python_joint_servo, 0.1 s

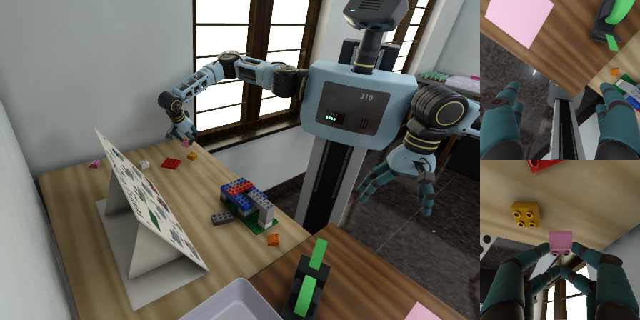R joints 84 112 -105 97 -97 98 -102, 153 -600 63, -48 2 -88, -4 -100 0, 25, tips 19 -19 130, 19 22 131, -19 5 125, -19 -5 125. L joints 100 44 -82 108 -78 102 -14, 431 150 252, -1 0 -100, 19 -98 0, 112, tips 19 66 131, 19 -66 131, -19 -66 131, -19 66 131. Torso joints 614. Base. Camera 1022 13 624, -78 -33 -53, -43 90 8
right.servo_j([1.473, 1.962, -1.832, 1.696, -1.688, 1.703, -1.788])
right.gripper.move(0.025)
right.move_thumb(0.019, -0.019, 0.130)
right.move_index(0.019, 0.022, 0.131)
right.move_middle(-0.019, 0.005, 0.125)
right.move_ring(-0.019, -0.005, 0.125)
left.servo_j([1.748, 0.776, -1.432, 1.883, -1.362, 1.782, -0.241])
left.gripper.move(0.112)
left.move_thumb(0.019, 0.066, 0.131)
left.move_index(0.019, -0.066, 0.131)
left.move_middle(-0.019, -0.066, 0.131)
left.move_ring(-0.019, 0.066, 0.131)
torso.move(0.614)
base.move(0.000, 0.000, 0.000)

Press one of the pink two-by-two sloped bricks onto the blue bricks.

right.servo_j([1.495, 1.934, -1.827, 1.847, -1.645, 1.752, -1.588])
right.gripper.move(0.010)
right.move_thumb(0.019, 0.005, 0.119)
right.move_index(0.019, -0.016, 0.110)
right.move_middle(-0.019, -0.014, 0.114)
right.move_ring(-0.019, 0.014, 0.114)
left.servo_j([1.747, 0.776, -1.433, 1.883, -1.364, 1.780, -0.241])
torso.move(0.615)
